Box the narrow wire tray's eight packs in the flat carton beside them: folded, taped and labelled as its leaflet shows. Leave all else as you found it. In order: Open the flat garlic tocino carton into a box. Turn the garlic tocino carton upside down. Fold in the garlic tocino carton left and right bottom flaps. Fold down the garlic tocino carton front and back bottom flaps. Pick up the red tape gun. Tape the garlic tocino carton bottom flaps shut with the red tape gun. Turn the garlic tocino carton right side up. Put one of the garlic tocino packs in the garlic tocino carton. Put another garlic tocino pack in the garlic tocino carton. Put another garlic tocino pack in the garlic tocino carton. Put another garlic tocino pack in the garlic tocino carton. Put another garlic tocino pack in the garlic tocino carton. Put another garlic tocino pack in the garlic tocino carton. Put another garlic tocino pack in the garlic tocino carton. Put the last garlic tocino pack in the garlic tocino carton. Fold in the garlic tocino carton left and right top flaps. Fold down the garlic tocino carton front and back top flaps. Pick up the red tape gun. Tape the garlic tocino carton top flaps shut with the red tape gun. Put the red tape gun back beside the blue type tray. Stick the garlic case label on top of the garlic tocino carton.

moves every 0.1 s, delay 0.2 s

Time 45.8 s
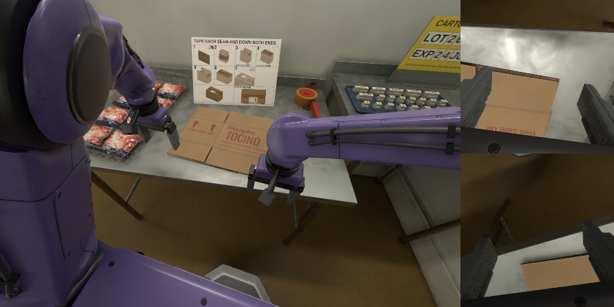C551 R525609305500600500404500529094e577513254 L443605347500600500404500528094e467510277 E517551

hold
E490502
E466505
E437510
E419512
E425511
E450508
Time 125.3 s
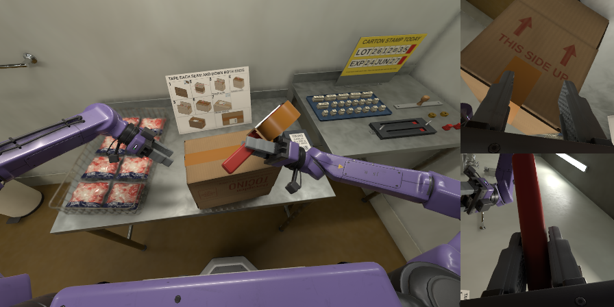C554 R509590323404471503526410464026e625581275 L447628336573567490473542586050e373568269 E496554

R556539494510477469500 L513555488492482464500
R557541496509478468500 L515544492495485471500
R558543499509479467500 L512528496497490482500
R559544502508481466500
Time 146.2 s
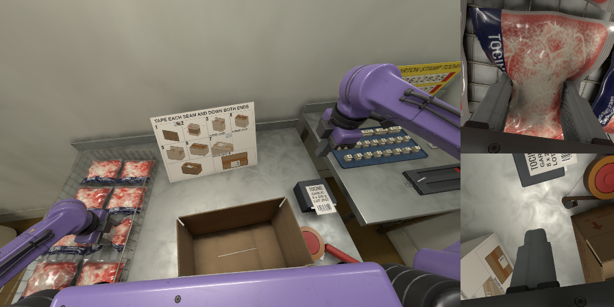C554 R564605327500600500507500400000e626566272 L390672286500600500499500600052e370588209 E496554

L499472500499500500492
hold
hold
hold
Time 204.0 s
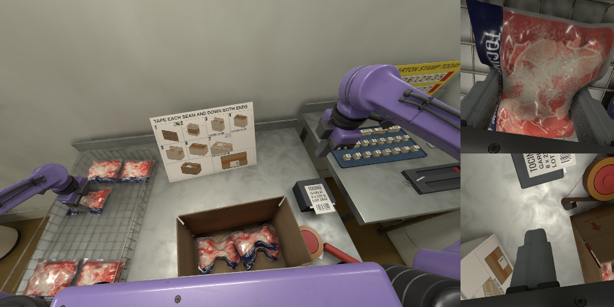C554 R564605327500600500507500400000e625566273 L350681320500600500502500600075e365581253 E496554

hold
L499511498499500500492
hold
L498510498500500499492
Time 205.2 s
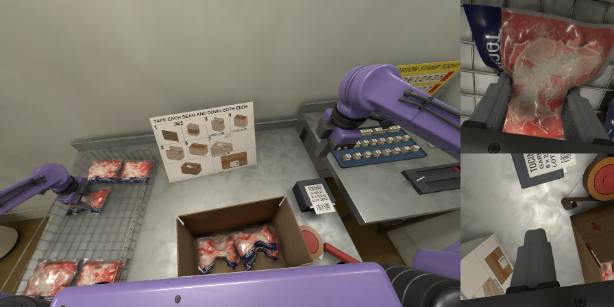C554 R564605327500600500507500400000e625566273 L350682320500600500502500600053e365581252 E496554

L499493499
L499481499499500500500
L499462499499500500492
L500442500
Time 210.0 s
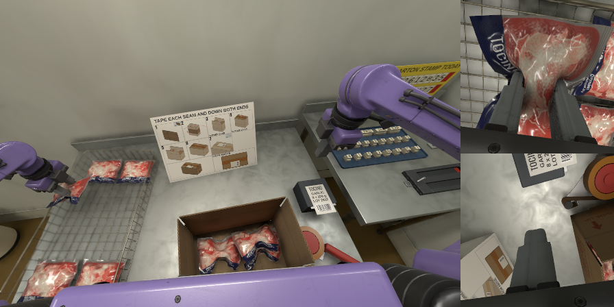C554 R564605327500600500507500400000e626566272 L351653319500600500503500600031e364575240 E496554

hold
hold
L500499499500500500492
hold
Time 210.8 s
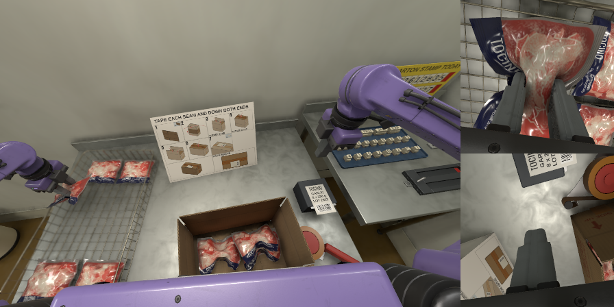C554 R564605327500600500507500400000e626566272 L351653319500600500503500600028e364575240 E496554

hold
hold
L500498500500500500492
hold
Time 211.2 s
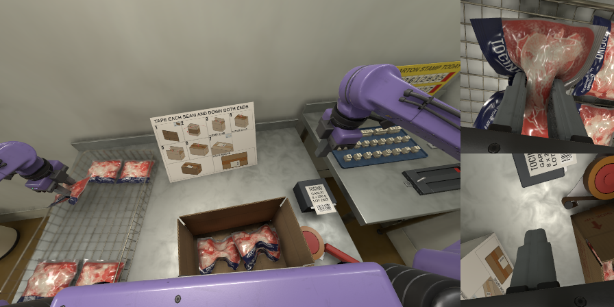C554 R564605327500600500507500400000e626566272 L351653319500600500503500600027e364575240 E496554

hold
hold
L500499500500500500492
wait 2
L525490493497499500500
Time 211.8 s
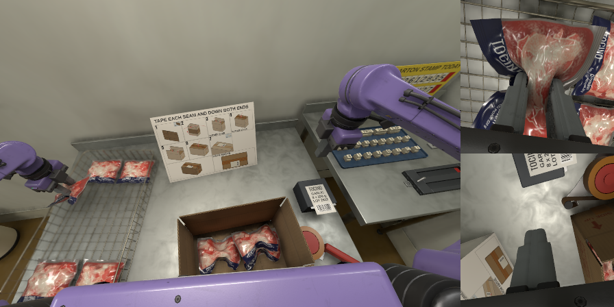C554 R564605327500600500507500400000e626566272 L351653319500600500503500600024e364575240 E496554

L550480486494499500500
L571471481491499500492
L576467479490499500500
L577467478490499500500
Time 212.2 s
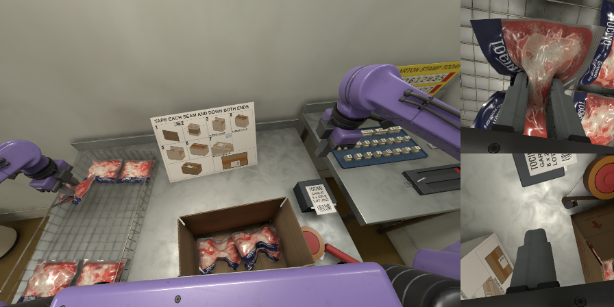C554 R564605327500600500507500400000e626566272 L360650317500600496502504600023e365575238 E496554

L576467478490499500500
L575467478491499501500
L575466478492499501500
L575466478493499501492
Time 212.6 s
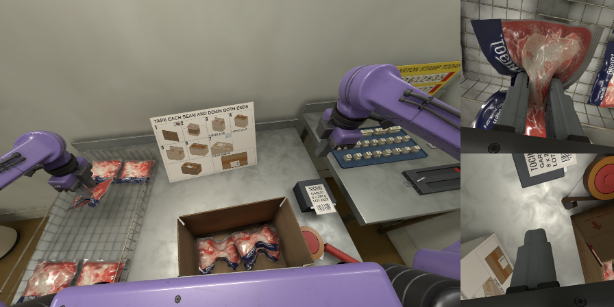C554 R564605327500600500507500400000e626566272 L384639310499599486501514599023e364574237 E496554

L575465477494498501500e503493527
L575466476495498501500e505491531
L575466476496498501500e507490536
L575466475497497501500
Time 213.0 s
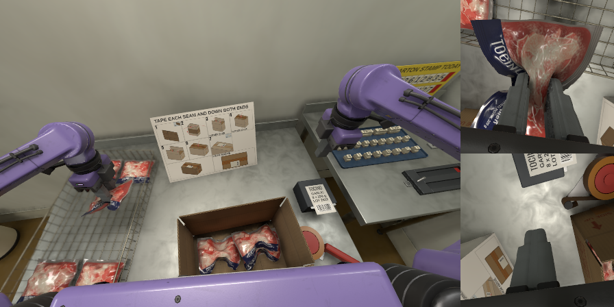C554 R564605327500600500507500400000e626566272 L409628304498598479499521598022e364571243 E496554

L575467475497497501492
L575468474499496501500
L576471474500496501500
L577474473502495501500e533469553
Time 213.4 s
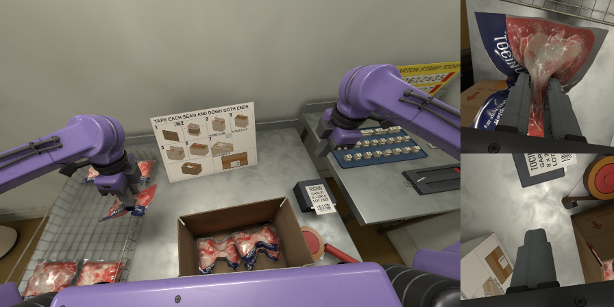C554 R564605327500600500507500400000e626566272 L433618296497597476496524597019e368567256 E496554

L577478472504495501492e542469555
L578482471506494500500e550468553
L578486470509494500500e559465550
L579491468511494498500e567464545
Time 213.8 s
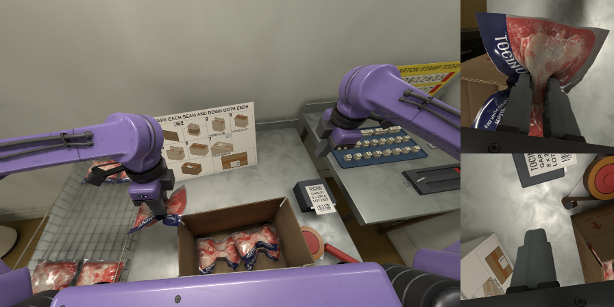C554 R564605327500600500507500400000e626566272 L458609287496598479490521597018e378557274 E496554

L577496467513494498492e574465539
L570510469512495498500
L558527473511496499500
L537550481507497501500e562503525
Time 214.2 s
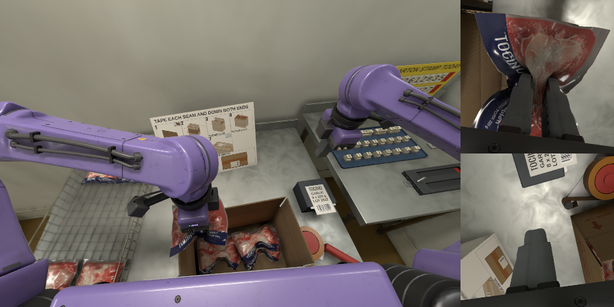C554 R564605327500600500507500400000e626566272 L480607279496599489485510598016e399545290 E496554

L516567489503498503493e546522524
L500579495500499505500e532537524
L492583498499500506500e528544521
L489583498499500506500e526546517
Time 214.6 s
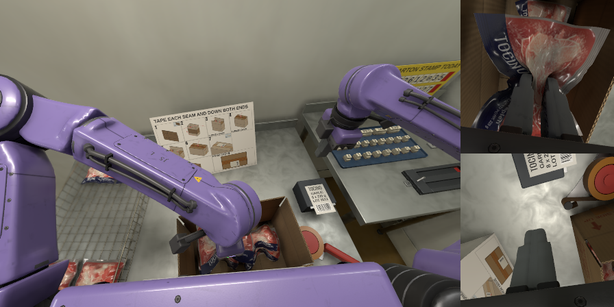C554 R564605327500600500507500400000e625566273 L495623272494600499481500598015e421543299 E496554

L489583497498500507494e526548514
L488583496499500507500e525550511
L488579496499500507500e522550508
L490562497499501505500
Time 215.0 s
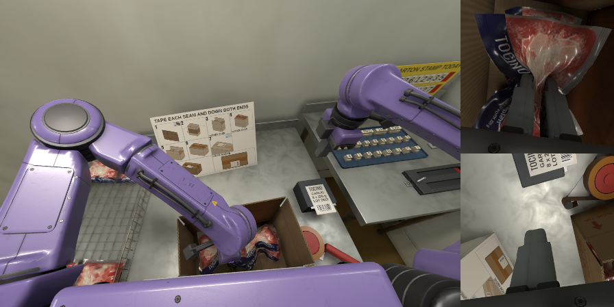C554 R564605327500600500507500400000e626566272 L492650271486599497480500598013e430558305 E496554

L493542498
L496522500500500502492
hold
hold
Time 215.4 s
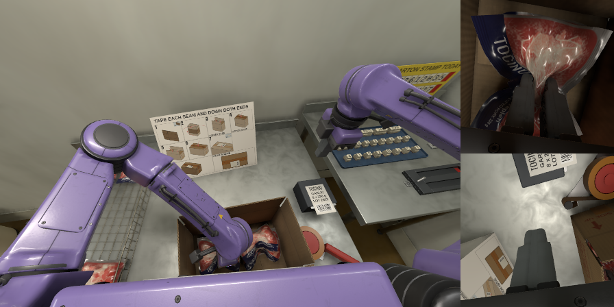C554 R564605327500600500507500400000e626566272 L489669270480598496481500598009e437572307 E496554

hold
L498506500500500499497
hold
L499505499500500499497
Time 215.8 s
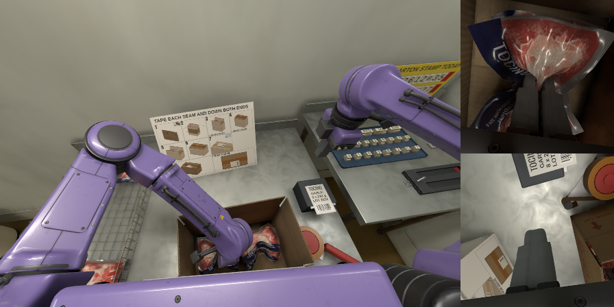C554 R564605327500600500507500400000e625566273 L489670271479598496481500598007e437572307 E496554

hold
hold
hold
L499505499499500500497
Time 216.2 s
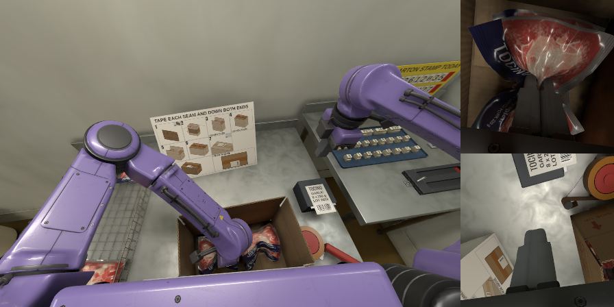C554 R564605327500600500507500400000e626566273 L489670271479598496481500598005e437572307 E496554

hold
L499505499
hold
hold
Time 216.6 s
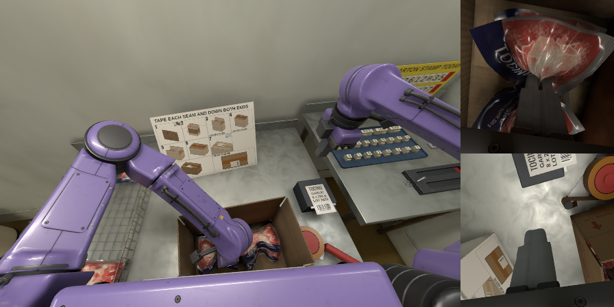C554 R564605327500600500507500400000e626566273 L488670271479598496481500598003e437572307 E496554

hold
hold
L499505499500500499540
L500505499500500499540
L500505499500500499540
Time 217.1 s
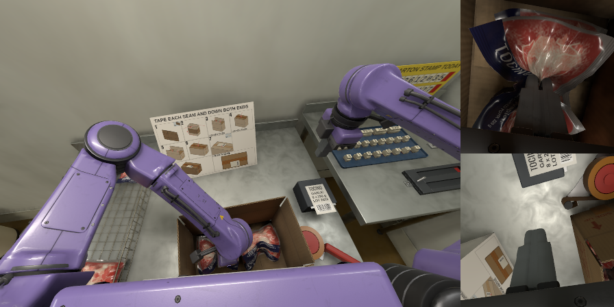C554 R564605327500600500507500400000e626566273 L488670271479598496481500598003e438572307 E496554

L500505500500499500540
L500503501500499500540
L500502500500499500516
L500500500
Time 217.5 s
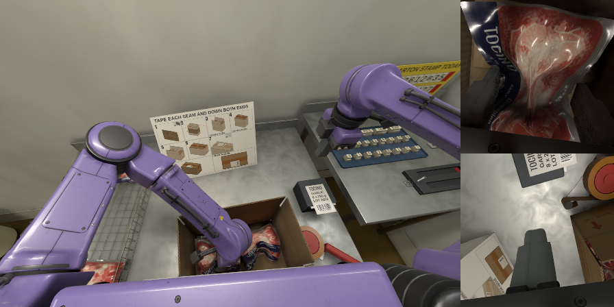C554 R564604327500600500507500400000e626566273 L488671271479598496481500598089e438573307 E496554

hold
L500499500
L503481501500500498500e492489500
L507456502500500496500e485472499
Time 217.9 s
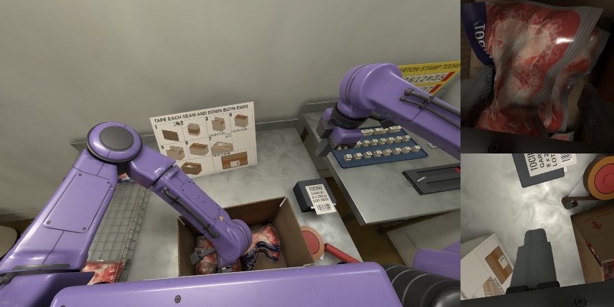C554 R564604327500600500507500400000e626566273 L488672270479598496480500598094e438573307 E496554

L510433502501500494500e478457497
L510422502502500493500e478450492
L510419501502501493500e475449489
L510418501501501493500e472451486
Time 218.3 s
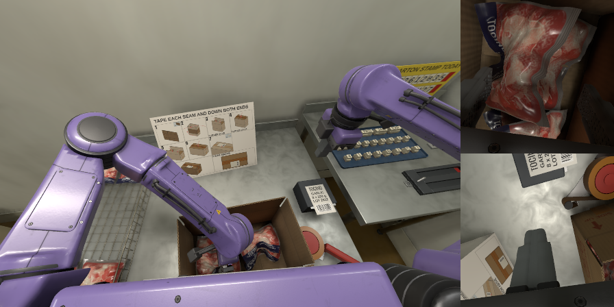C554 R564605327500600500507500400000e626566272 L490661271483598496480500598094e434566306 E496554

L509418501501500493500e473454482
L508418502501500493500e471458480
L499426508500500494500e464467478
L486436517498501495500e451482477
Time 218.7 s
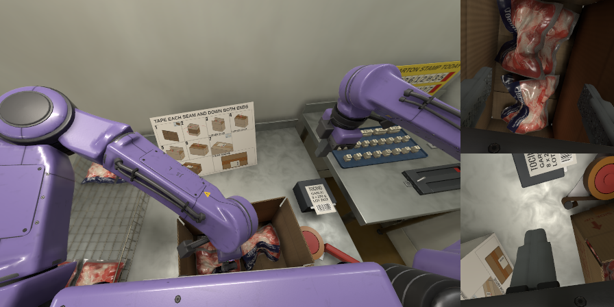C554 R564605327500600500507500400000e626566272 L494631272493600499481500598094e425550302 E496554

L468458530496502497500e438502478
L452481541495503498500e431519476
L441499548494503500500e430529473
L436509550493503501500e436534470
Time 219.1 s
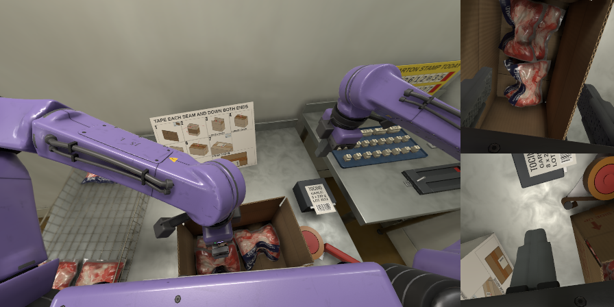C554 R564605327500600500507500400000e625566273 L489611278499600497482503598094e411543295 E496554

L435512550494503501500e444534467
L435515549495503501500e452532466
L435518549496504500500e459530466
L436522549497504500500e468528470
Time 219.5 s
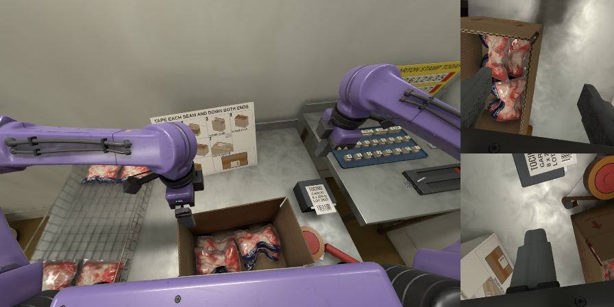C554 R564605327500600500507500400000e626566272 L472613292499600491485509598094e390553285 E496554

L436526548e476526474
L437530548500503500500e480526477
L437532547501503500500
L438533547502503500500
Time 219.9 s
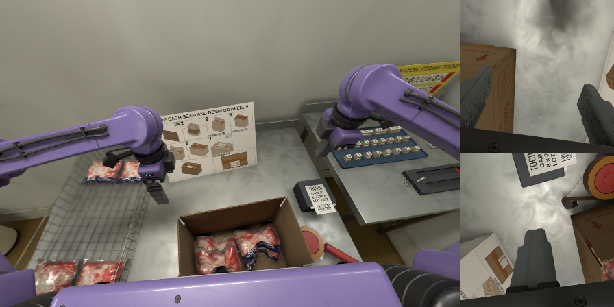C554 R564605327500600500507500400000e626566272 L448620310500599486490513599094e378562275 E496554

L437534546503503500500
L438535546503503500500
L437536546504503500500
L438537546505503500500e500517499
